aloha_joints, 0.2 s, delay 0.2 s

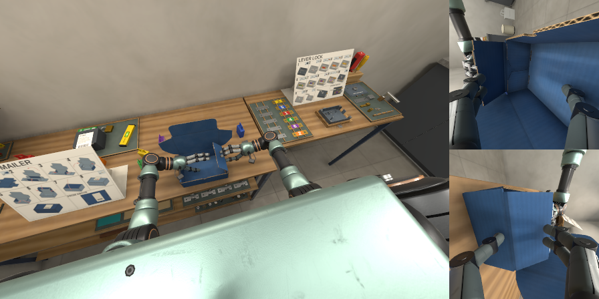R joints 9 12 69 85 -89 -102, 459 -115 107, 3 95 -30, 1 30 95, 64, tips 0 -42 145, 12 39 147, -12 39 146. L joints 12 -3 68 61 -86 -99, 465 6 80, -3 -89 -45, 1 45 -90, 126, tips 0 72 145, 12 -71 147, -12 -71 147. Torso joints 825. Base. Camera 116 -20 771, 50 -13 -86, -26 -97 0
[0.206, -0.045, 1.195, 1.071, -1.506, -1.730, 1.00, 0.000, 0.072, 0.145, 0.012, -0.071, 0.147, -0.012, -0.071, 0.147, 0.159, 0.216, 1.202, 1.477, -1.552, -1.776, 0.50, 0.000, -0.042, 0.145, 0.012, 0.039, 0.147, -0.012, 0.039, 0.146, 0.825, 0.000, 0.000, 0.000]

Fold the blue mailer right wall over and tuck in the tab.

[0.213, -0.039, 1.155, 1.085, -1.495, -1.759, 1.00, 0.000, 0.093, 0.134, 0.012, -0.071, 0.147, -0.012, -0.070, 0.147, 0.168, 0.199, 1.178, 1.458, -1.545, -1.790, 0.28, 0.000, -0.024, 0.140, 0.012, 0.028, 0.145, -0.012, 0.028, 0.145, 0.824, 0.000, 0.000, 0.000]
